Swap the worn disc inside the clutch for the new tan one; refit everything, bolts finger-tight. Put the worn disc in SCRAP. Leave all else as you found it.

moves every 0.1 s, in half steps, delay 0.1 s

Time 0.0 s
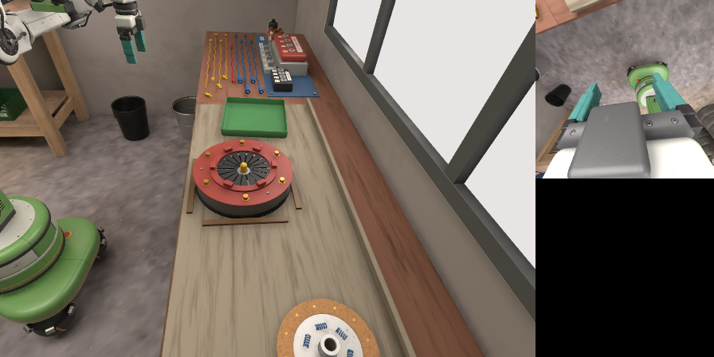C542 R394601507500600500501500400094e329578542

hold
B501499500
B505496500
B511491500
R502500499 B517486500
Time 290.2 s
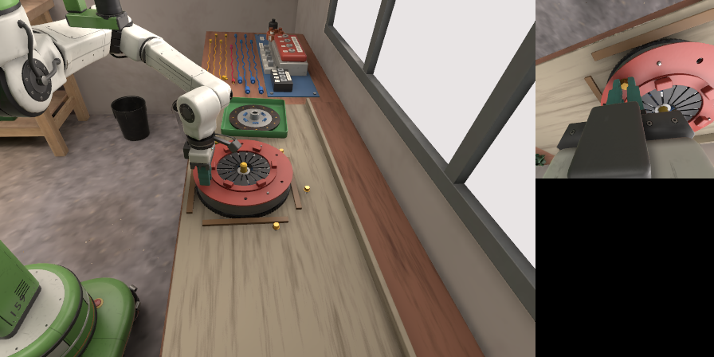C542 R464646406500600500512500599014e402564456

hold
R500500500500494500500
R500498500500456500500
R498498501500414500500
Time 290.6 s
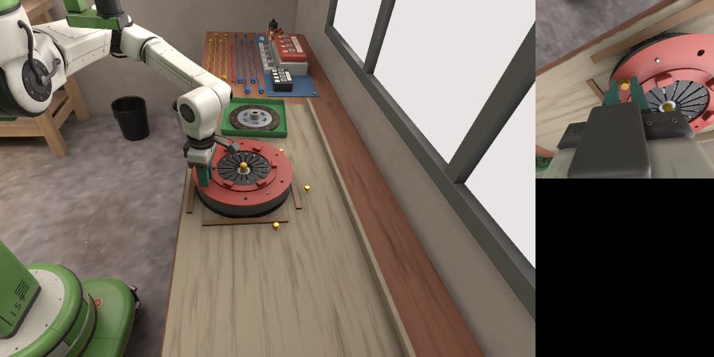C542 R464646406500600500502500600023e402565455

R497500500500392500500
R499500498502388499500
R500500500502388499500
R500498500500388500500
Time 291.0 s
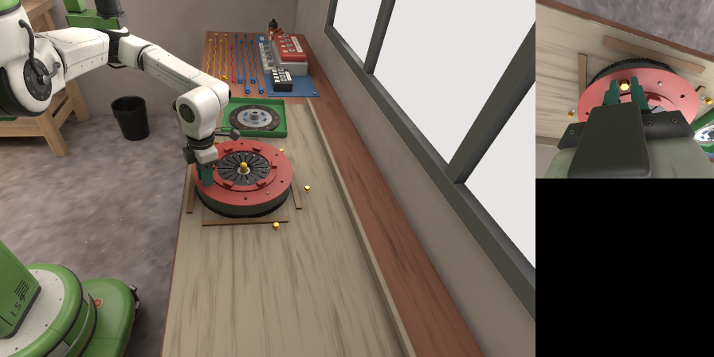C542 R464646406500600500431500572023e398573454

R500500500500388500500
R500500500500388500500
R499500498500390500500
R500498500500390500500
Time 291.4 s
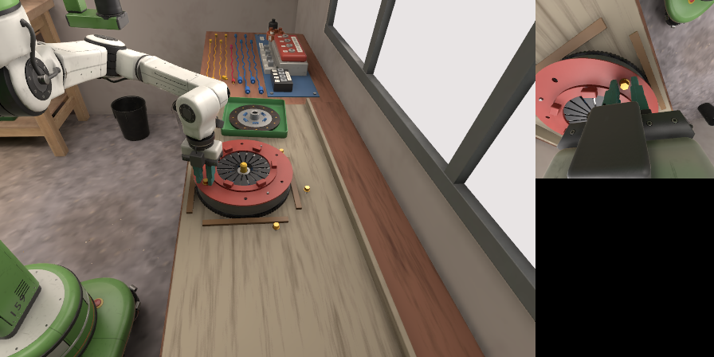C542 R464646406500600500400500500023e395583452

R502500499500388500500
R502500499500388500500
R500500500500388500500
R498498501500388500500e494534484
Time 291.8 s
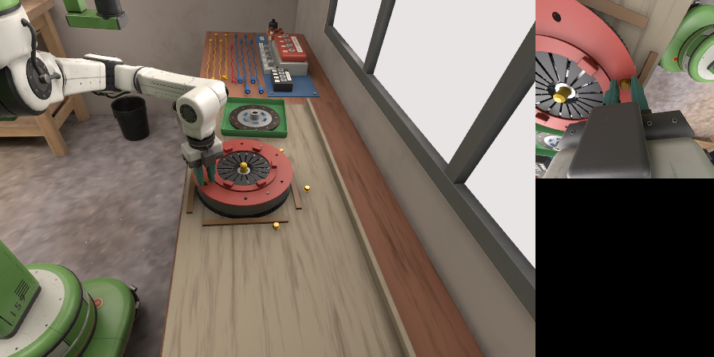C542 R464646406500600500439500421023e392593448

R500500500500388500500e498518491
R499500498500388500500e502500499
R499500498500388500500e502502499
R500498500500390500500e503500500
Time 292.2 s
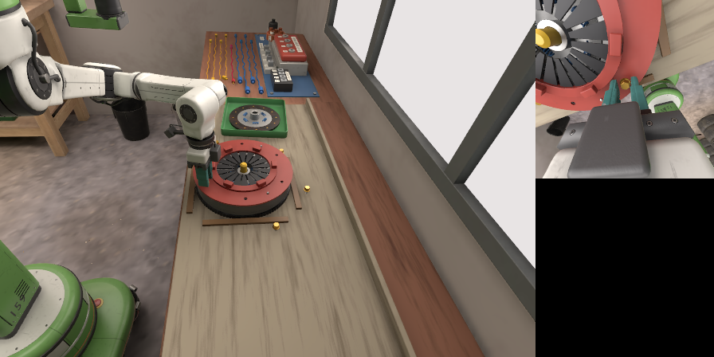C542 R464646406500600500504500400023e392595447

R500500500500390500500e503498500
R500500500500388500500e500502497
R500500500500388500500e500500500
R500498500500388500500e500504500
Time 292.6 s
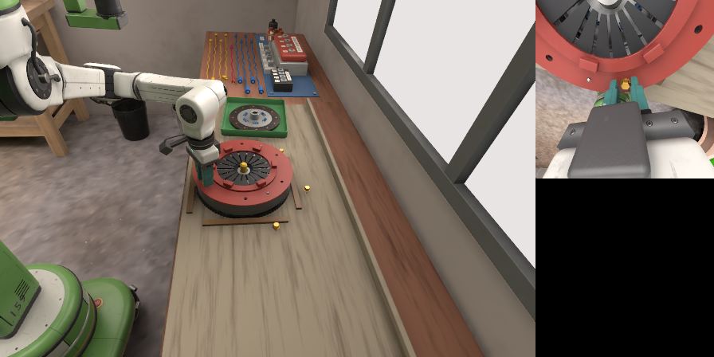C542 R464646406500600500575500434023e392596446

R500498500500388500500e500502500
R499500498499388498500e500496500
R500500500500388500500e499502498
R500500500500396500500e501496502
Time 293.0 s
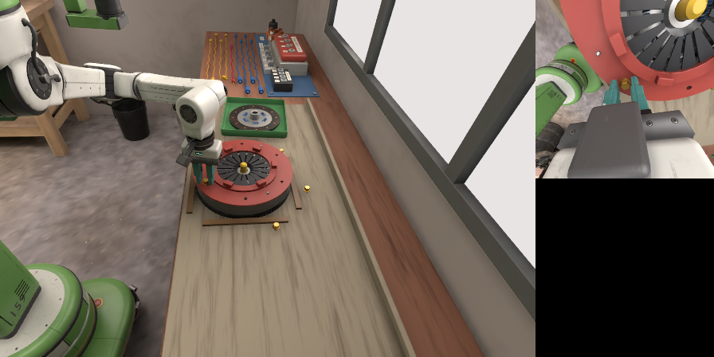C542 R464646406500600500598500517023e392596446

R502500499500432500500e502490506
R500498500
hold
hold
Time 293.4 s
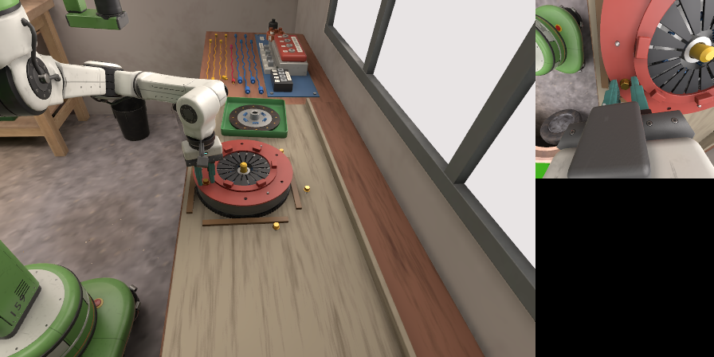C542 R464646406500600500593500537023e393594447

hold
R500500500500500500485
hold
hold
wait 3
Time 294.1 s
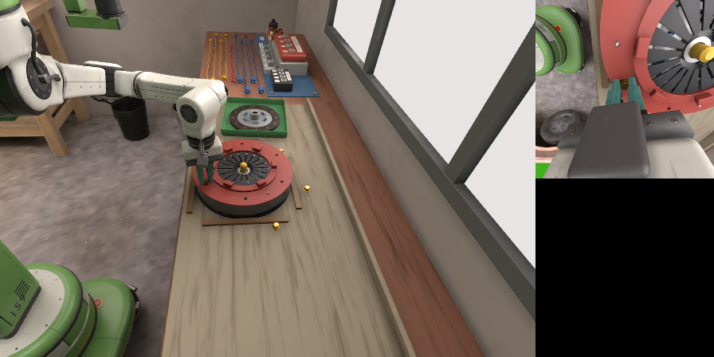C542 R464646406500600500593500537013e393594447

hold
hold
R500500500500524500500
R500500500500566500500
R499500498500600500500e508452522
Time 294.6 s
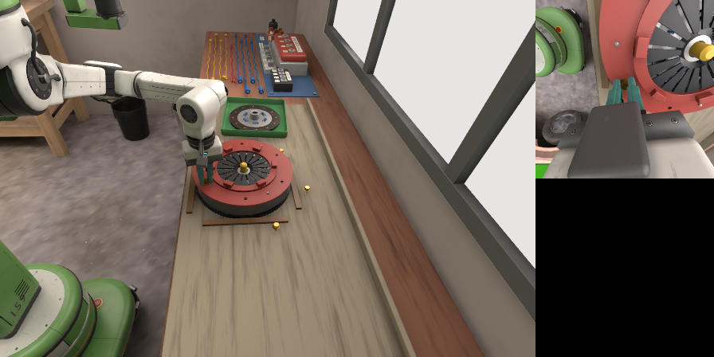C542 R464646406500600500599500517013e393592448

R499500498500612500500
R499500498500612500500
R499500498500612500500e513452515
R499500498500612500500
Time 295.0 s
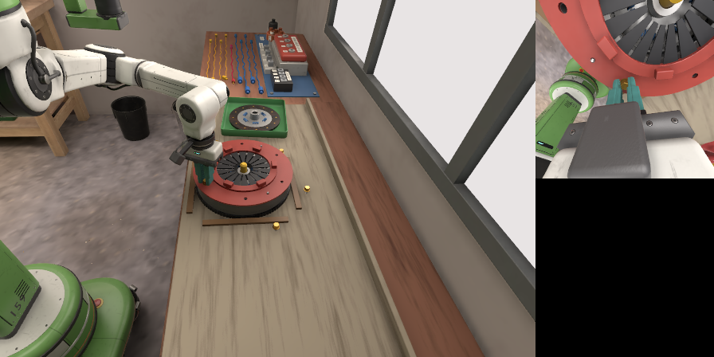C542 R464646406501600500586500449013e395582452

R497500500500614500500
R497500500501614502500e517452511
R497500500501612502500
R497500500501612502500
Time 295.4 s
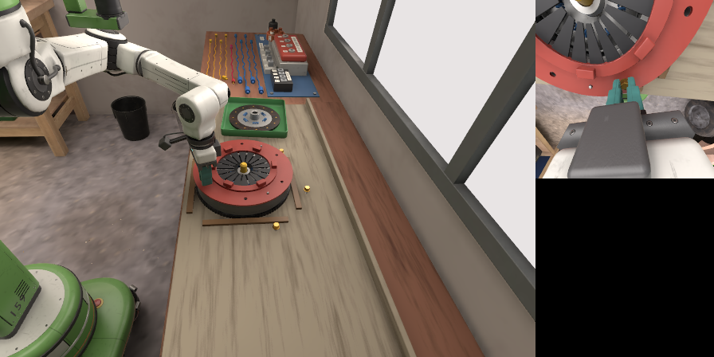C542 R464646406501600500512500401013e398572454

R497500500501612502500
R497500500501614502500e516458507
R498500501501614502500
R498500501501612502500e503490503
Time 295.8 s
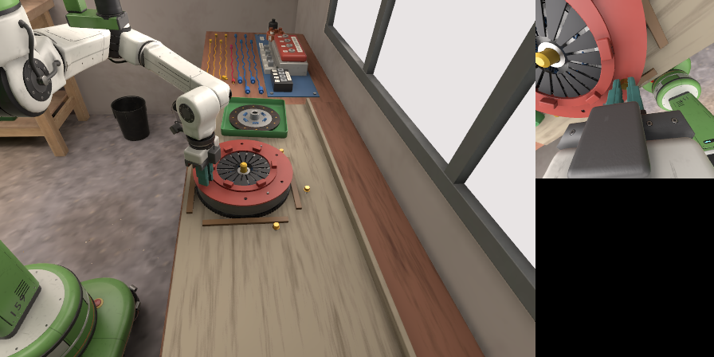C542 R464646406500600500444500417013e402564455

R498500501500612500500
R498500501500612500500e500498500
R498500501503612500500e498502501
R498500501502612499500
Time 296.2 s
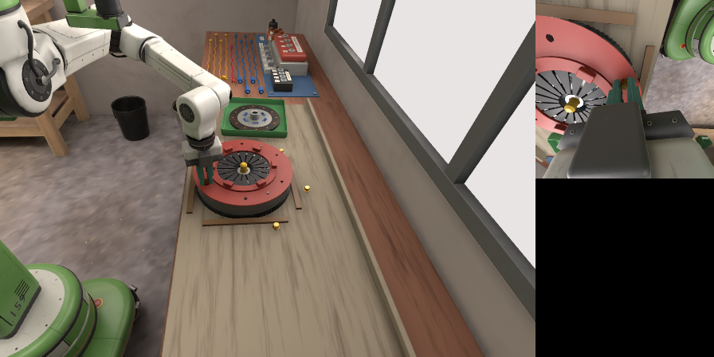C542 R464646406500600500400500493013e402564455

R498500501500614500500e497504500
R498500501500614500500
R498500501500612500500e496510498
R498500501502612499500e500504497
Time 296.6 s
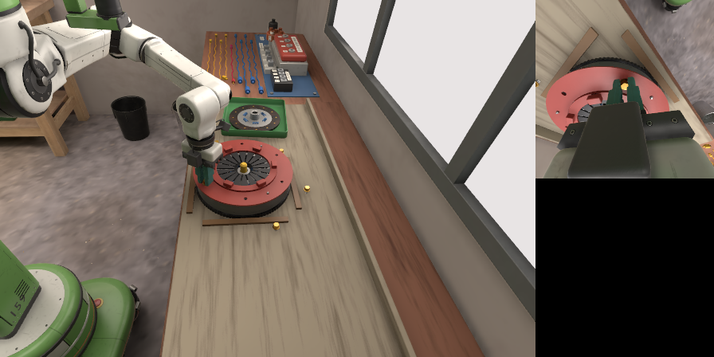C542 R464646406500600499420500560013e402564456

R498500501502612499500e506494498
R500500500500614500500e507484502
R500500500501614502500e504496502
R500500500501588502510
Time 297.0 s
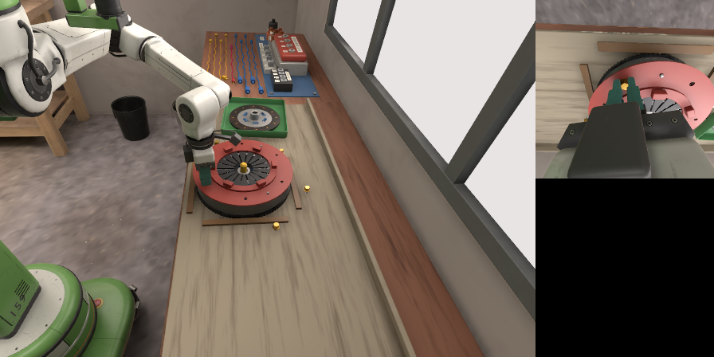C542 R464646406500600500499500600013e402563456

R500500500500546500500
hold
hold
hold
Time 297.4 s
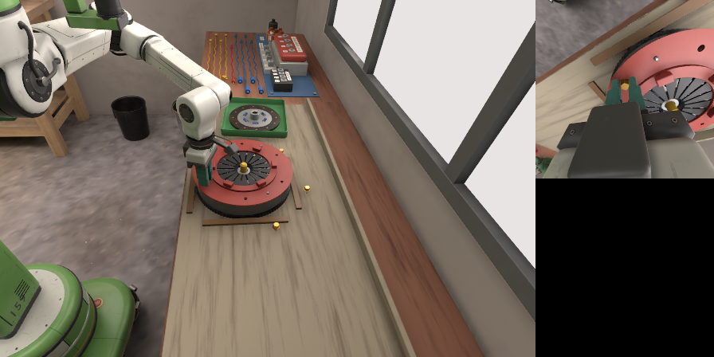C542 R464646406500600500519500598023e403562456

hold
R500498500500476500500
R500498500500432500500
R500500500500400500500
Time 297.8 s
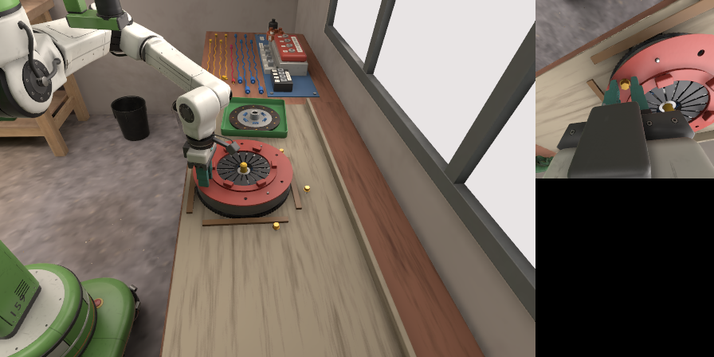C542 R464646406500600500498500600023e402564456

R500500500500390500500
R500500500500388500500
R500500500500388500500
R499500498500388500500
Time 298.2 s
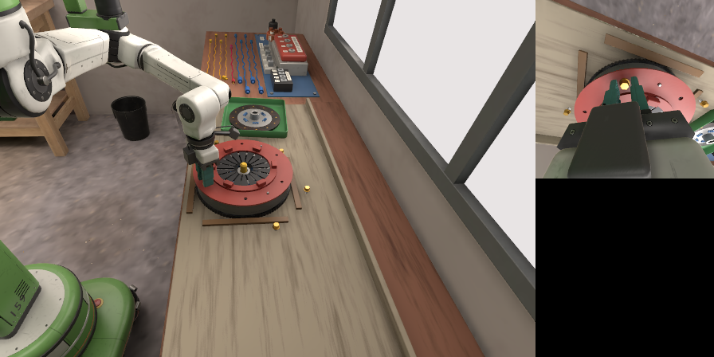C542 R464646406500600500427501568023e398573454

R499498498500388500500
R500498500500388500500
R500500500501390502500
R500500500501390502500
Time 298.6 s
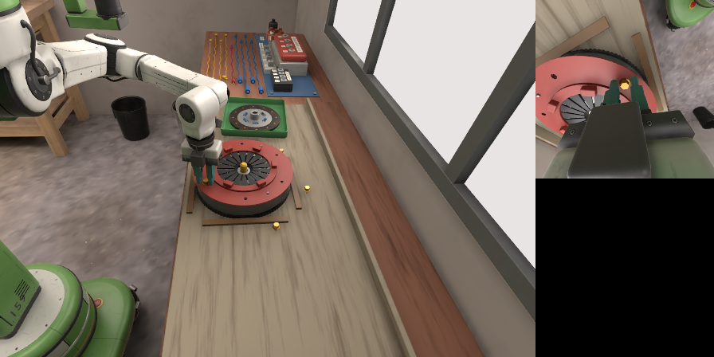C542 R464646406500600500400500494023e395582452

R500500500500388500500
R500500500500388500500
R500500500500388500500
R499500498500388500500
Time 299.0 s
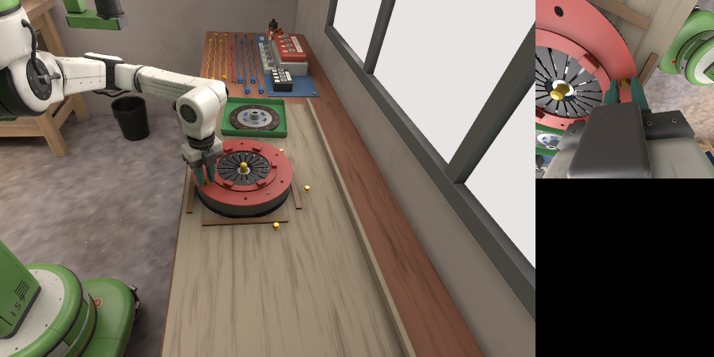C542 R464646406500600500435500424023e393593448

R499500498500388500500e495522488
R500500500500388500500e502500499
R501498502500388500500e501496502
R500500500500390500500e501498502
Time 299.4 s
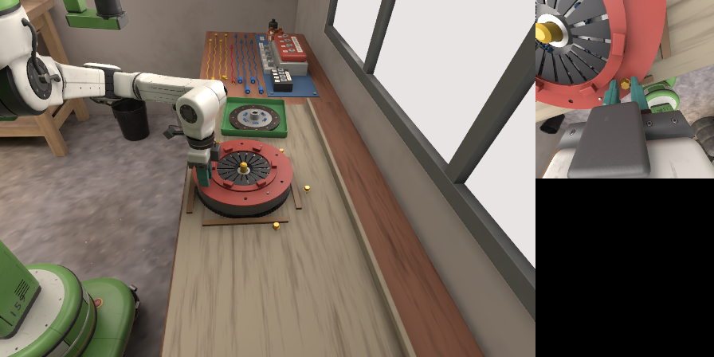C542 R464646406500600500510500400023e392596446

R499498498500390500500e500504497
R499500498500388500500e500500500
R500500500500388500500e500500500
R500500500500388500500e500502500
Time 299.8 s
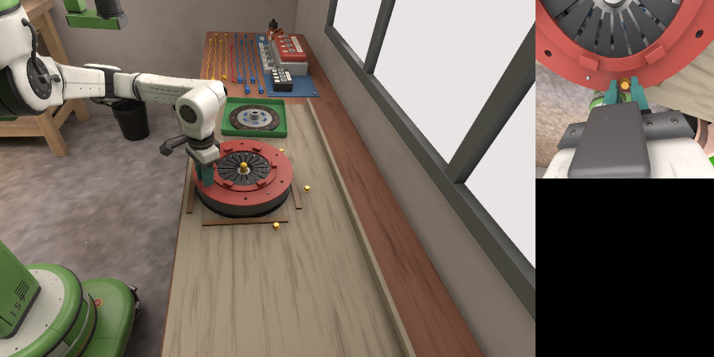C542 R464646406500600500584500446023e392596446

R500498500500388500500e501498502
R500498500500388500500e501492504
R500500500500388500500e497498503
R500500500500412500500
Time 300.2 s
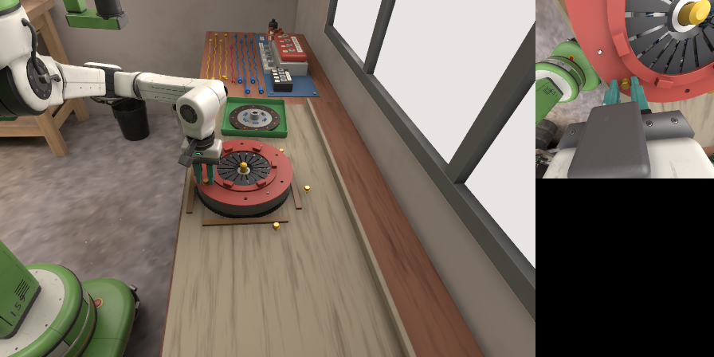C542 R464646406500600500599500514023e392595447

R500500500500454500500e496510495
hold
hold
hold
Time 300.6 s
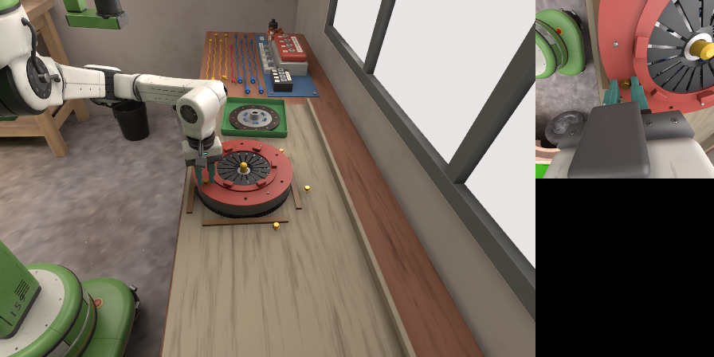C542 R464646406500600500594500533023e392596446

R500498500500502500485
hold
hold
hold
hold
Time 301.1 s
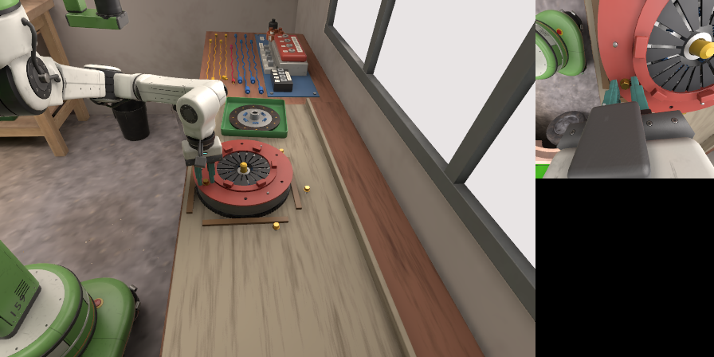C542 R464646406500600500595500533014e392596446

hold
hold
hold
R499500498500524500500
R499500498500566500500
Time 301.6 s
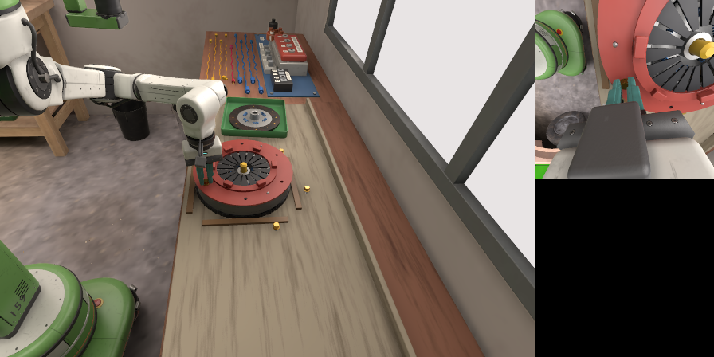C542 R464646406500600500596500527013e392596446

R499500498500598500500e508454522
R499500498500610500500
R499500498500612500500
R499500498500612500500e513448518
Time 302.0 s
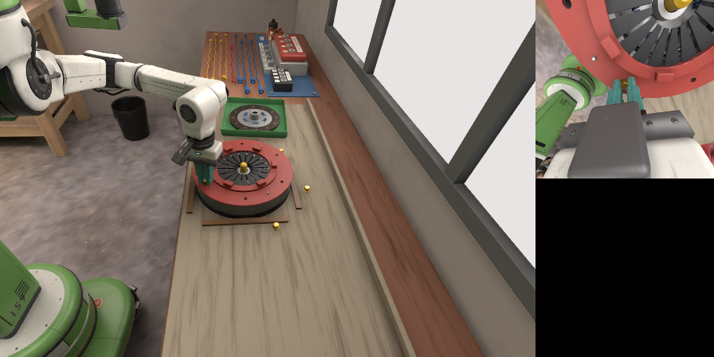C542 R464646406501600500589500455013e394586451

R499500498500612500500
R497500500501612502500
R497500500501612502500
R497500500501612502500e516452513
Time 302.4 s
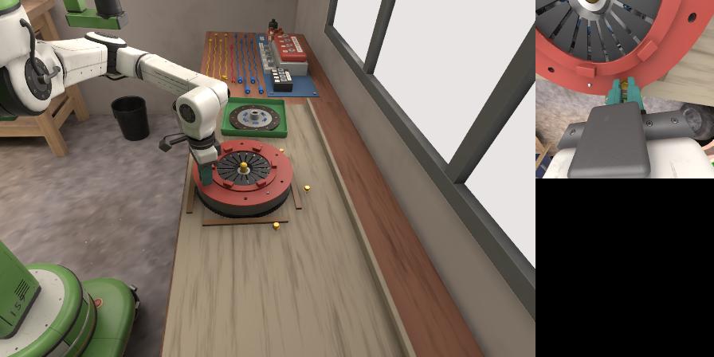C542 R464646406501600500529500404013e397577453

R497500500501612502500
R497500500501612502500
R497500500501610502500
R497500500501610502500e516458507
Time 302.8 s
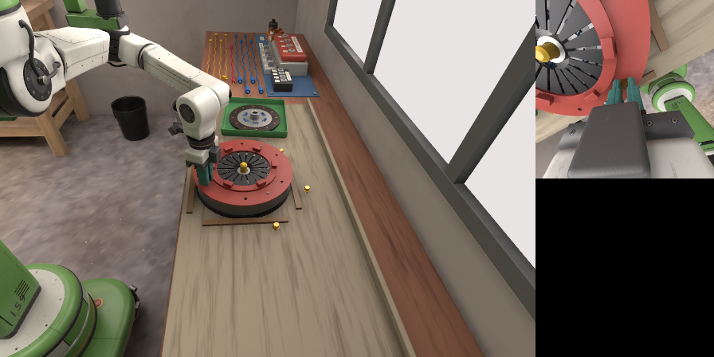C542 R464646406500600500451500413013e400568455

R498500501500612500500
R498500501500612500500e503492500
R498500501502612499500
R498500501502612499500e499504498
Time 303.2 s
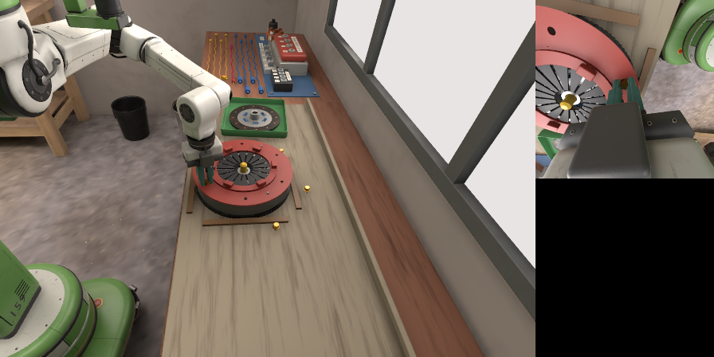C542 R464646406500600499403500475013e402564455

R498500501503612500500e500504500
R498500501501610502500
R498500501500612500500e499504498
R500500503500612500500
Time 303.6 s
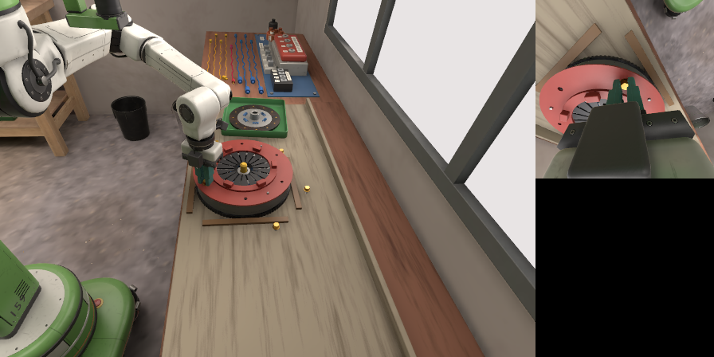C542 R464646406500600500415500552013e402564455

R500500503500612500500e499506498
R500500503502612499500e497502500
R501500502502610499500
R501500502500610500500e501494502
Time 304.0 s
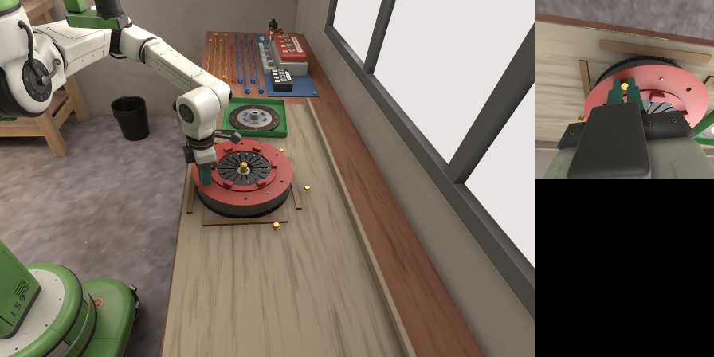C542 R464646406500600500488500599013e402563456

R500500500500588500510e497506500
R500500500500546500500
hold
hold
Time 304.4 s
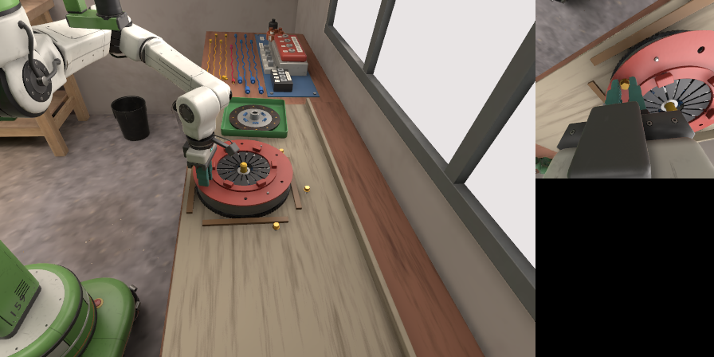C542 R464646406500600500518500598023e402564456

hold
hold
R500498500500476500500
R500498500500434500500
R500500500500404500500
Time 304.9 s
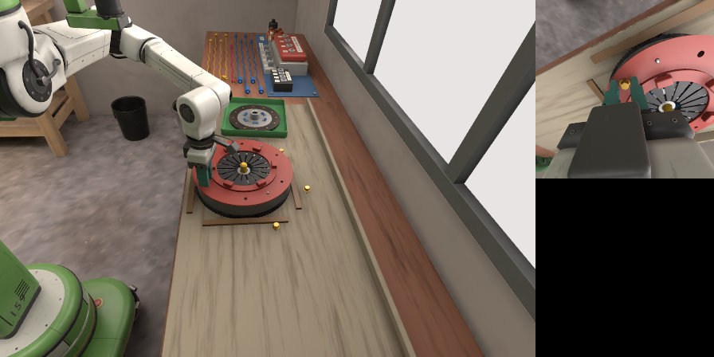C542 R464646406500600500497500600023e401566455

R500500500500394500500
R500500500500392500500
R500500500500390500500
R500500500500390500500
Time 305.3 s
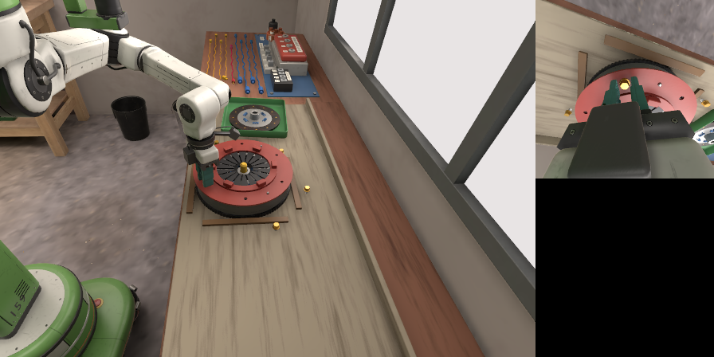C542 R464646406500600499421501562023e398574454

R499500498501390502500
R500498500501392502500
R500498500500392500500
R500500500502392499500
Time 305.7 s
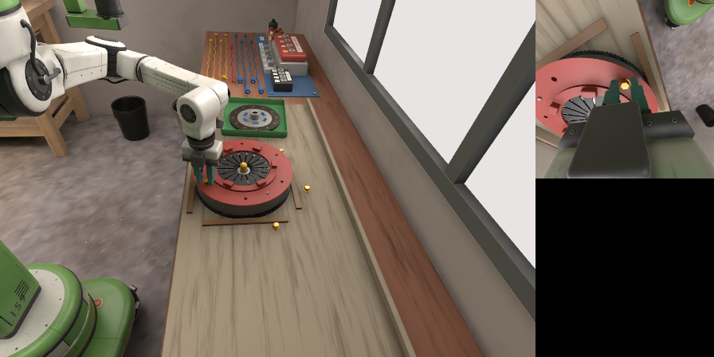C542 R464646406500600500401500488023e395583452

R499500498500392500500
R499500498500390500500
R500500500500390500500
R500500500500392500500e497530484
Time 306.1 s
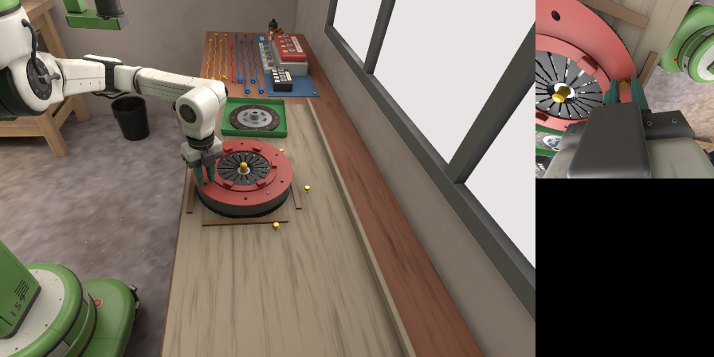C542 R464646406501600500438500421023e392594447

R500500500500392500500e498516491
R500500500500414500500e500504497
R500500500500456500500
hold
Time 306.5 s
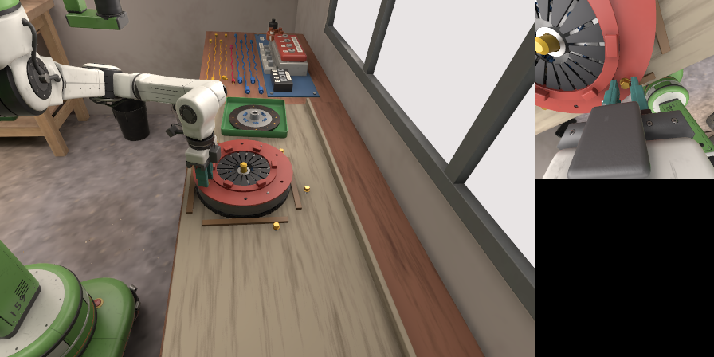C542 R464646406501600500482500402023e392596446

hold
hold
R499498498500500500484
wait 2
R500500500
hold
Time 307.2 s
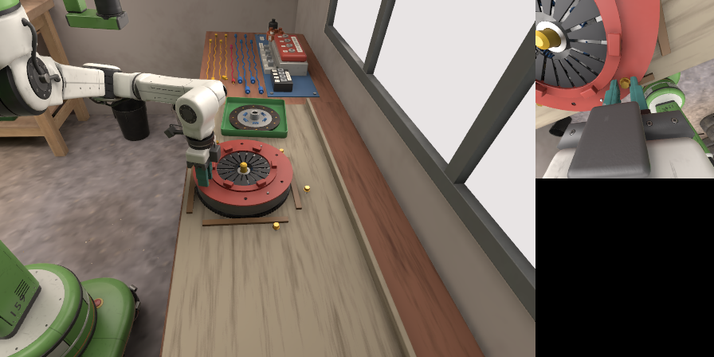C542 R464646406500600500482500402014e392596446

hold
R500500500500522500500
R500500500500560500500
R500500500500588500500
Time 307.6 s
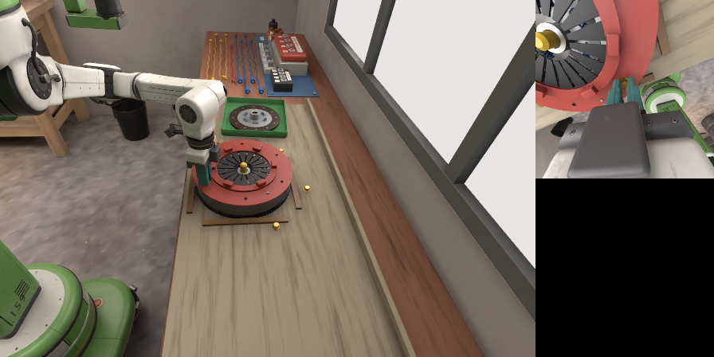C542 R464646406500600500471500404013e392593448

R502500499501598502500
R502500499501600502500
R502500499500600500500
R500500500500600500500
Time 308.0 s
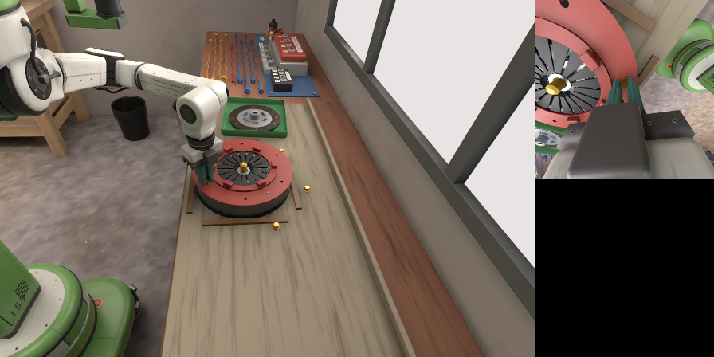C542 R464646406500600500412500453013e395584451

R499500498500598500500
R499500498500598500500
R499500498500600500500
R499500498500600500500
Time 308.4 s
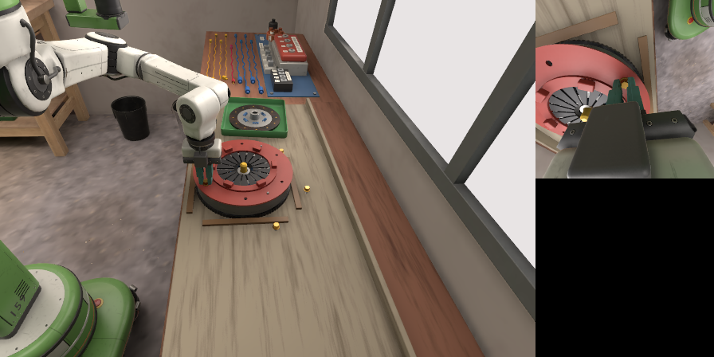C542 R464646406500600500403500522013e397575454

R499500498500600500500
R499500498500600500500
R499500498500600500500
R499500498500584500500e517462504
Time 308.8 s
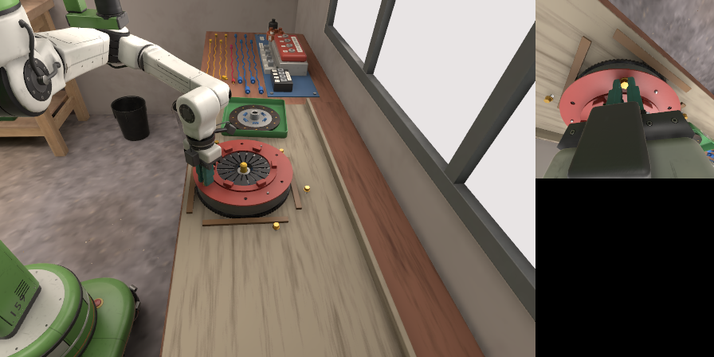C542 R464646406501600500435500576013e400568455

R497500500500560500500
R497500500501542502500
R497500500501534502500
R497500500501526502500
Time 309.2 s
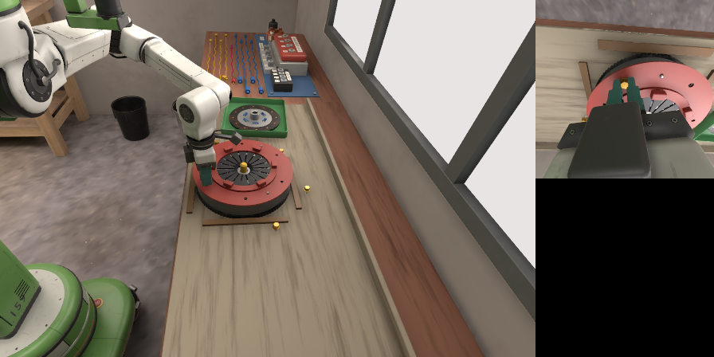C542 R464646406501600500471500596013e402563456

R497500500498514501500
hold
hold
R500500500500500500500
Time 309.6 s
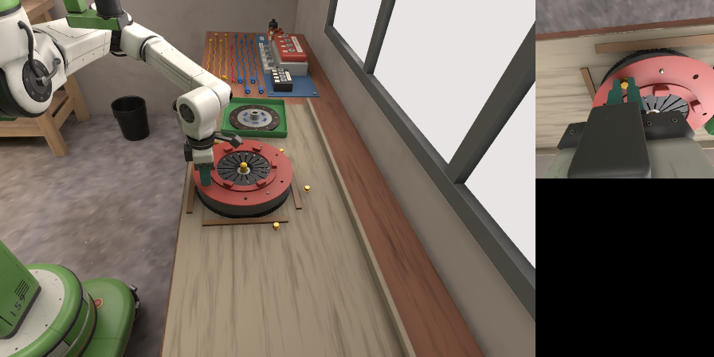C542 R464646406500600500479500598013e402563456

hold
hold
hold
R500500500500500500511
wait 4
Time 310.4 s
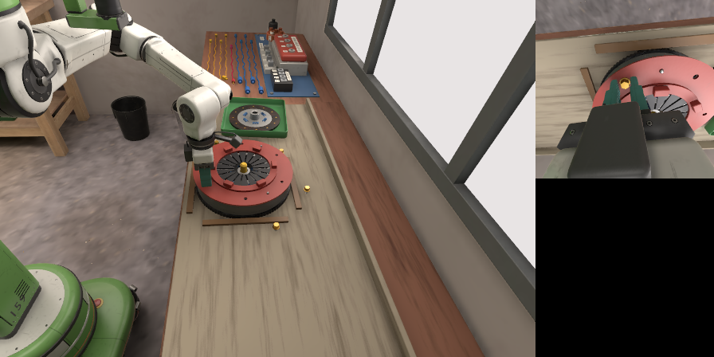C542 R464646406500600500479500598024e402563456

hold
R500498500500498500500
R497492500500484500500
R497484500501462502500
R503480497501434502500
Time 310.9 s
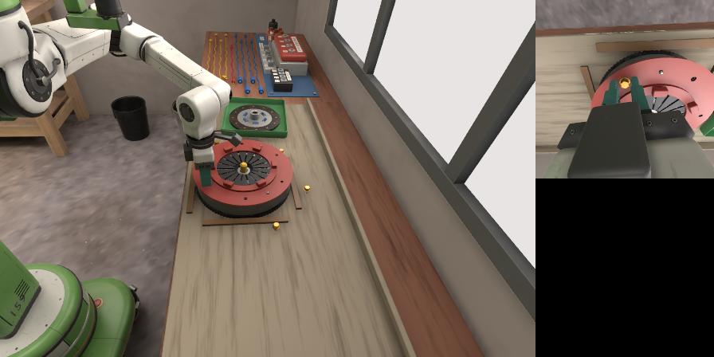C542 R464644406500600500461500592024e402563456

R510478494500412500500
R524482485500400500500
R537486479500396500500
R552494472500394500500e559530489
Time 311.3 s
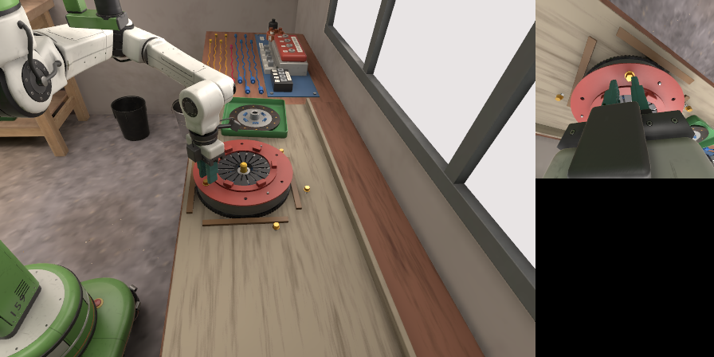C542 R469641403500600500415500552024e406569455

R561498467500394500500
R570498462500394500500
R576498460500394500500
R576500460502396499500
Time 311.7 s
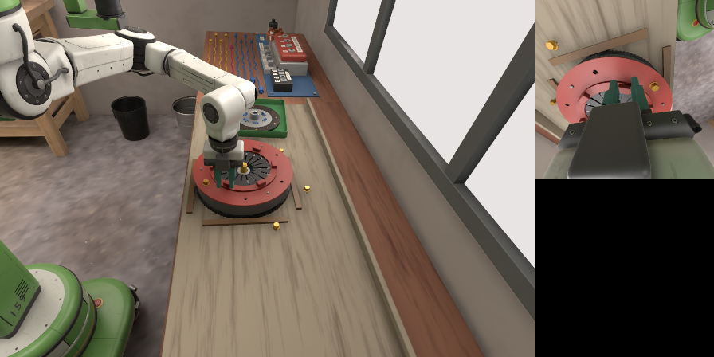C542 R483641396500600500402500479024e421576451

R576500460502396499500e580532464
R576500460500394500500e577528461
R576500460500394500500e575526458
R576500460500394500500e569528455
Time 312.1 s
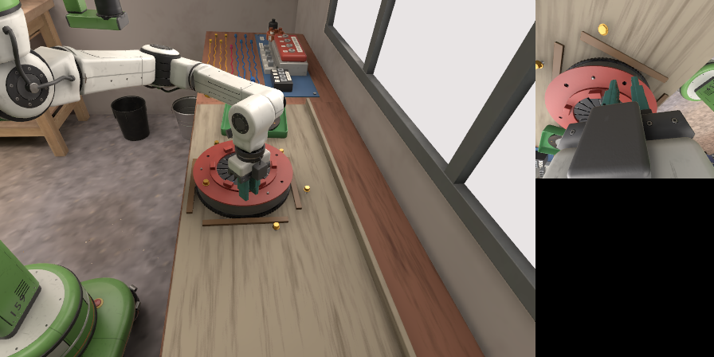C542 R499641387499600500443500418024e437583443

R573502459500396497500e564524454
R561510467502396499500e550528457
R548520476500394500500e536532462
R530534483500394500500e517540467
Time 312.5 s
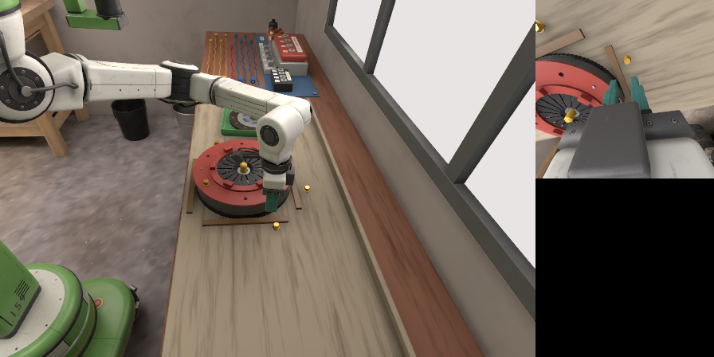C542 R512643381499600500516500401024e449589433

R519542489500396497500e502546475
R509546495500412497500e493546480
R502544499500434500500e490538485
R500534500500462500500
